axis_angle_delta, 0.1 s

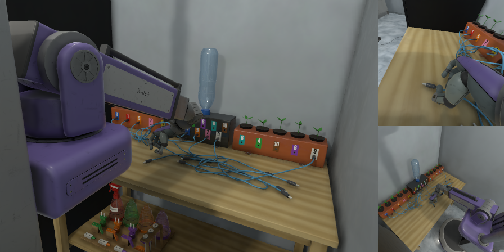R 510 48 38, -39 21 -90, 52 86 -2, 8, tips 17 28 104, 18 67 105, 7 36 87, -9 31 78, -18 32 70. Base. Camera -305 -418 444, 89 35 -30, 38 -92 5

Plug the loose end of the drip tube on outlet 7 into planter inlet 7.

position: 0.0 0.1 0.0; gripper: 0.8; thumb: 0.0 0.0 0.0; index: 0.0 0.0 0.0; middle: 0.0 0.0 0.0; ring: 0.0 0.0 -0.1; little: 0.0 0.1 0.1
base: 0.0 -1.2 -0.1
